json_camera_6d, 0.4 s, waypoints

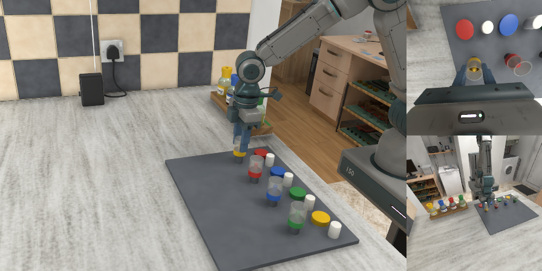R 104 24 1093, -6 88 48, 33 47 -82, 35. Camera 603, 6 -88 -47
{"arm": {"position": [0.104, 0.024, 1.093], "rotation": [0.940, -0.107, 0.324, 0.335, 0.468, -0.818], "gripper": 0.035}}

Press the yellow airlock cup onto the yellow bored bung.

{"arm": {"position": [0.106, -0.040, 1.078], "rotation": [0.940, -0.106, 0.324, 0.335, 0.469, -0.817], "gripper": 0.025}}
